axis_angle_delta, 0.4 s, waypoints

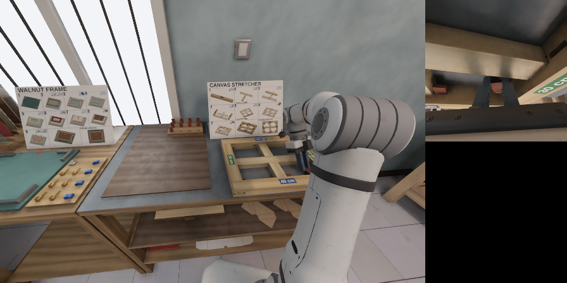R 486 -138 20, -47 -33 -82, 59 -81 -1, 19. Base. Camera 9 166 461, 79 15 -60, 18 -98 0

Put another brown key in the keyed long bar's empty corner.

position: -0.4 -0.7 -0.3; rotation: 0.20 -0.98 -0.02 0.5; gripper: 1.7
